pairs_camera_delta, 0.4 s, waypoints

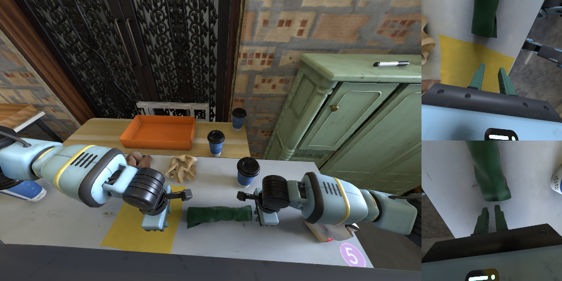R 184 293 547, 1 71 71, 1 -71 71, 15. L -147 255 465, 0 71 71, -1 71 -71, 30. Base. Head 3 45. Camera 630, 0 -71 -71

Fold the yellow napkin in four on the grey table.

R: position x=-4 y=-37 z=-45 rotation rx=-0.2 ry=+0.1 rz=+0.1 grip=+16 | L: position x=+0 y=+0 z=+0 rotation rx=-0.1 ry=+0.0 rz=-0.1 | base forward=+0 left=+0 turn_left=+0.0
